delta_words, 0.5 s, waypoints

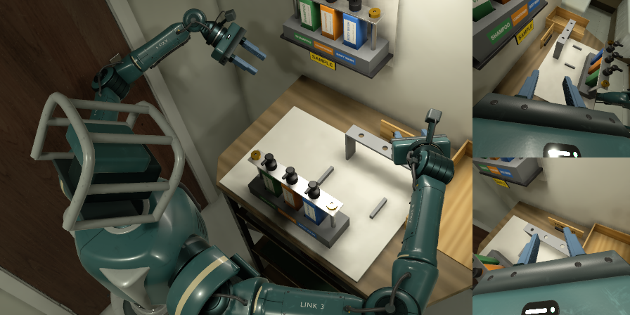R 224 914 665, 4 57 82, 100 0 -5, 48. L -128 913 980, 73 59 -36, -46 3 -89, 48. Base. Camera 1203, -16 80 58, 98 20 0

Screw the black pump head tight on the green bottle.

R right 0 L left 2 away 10 tipnear 2 ccw 4 B500500500
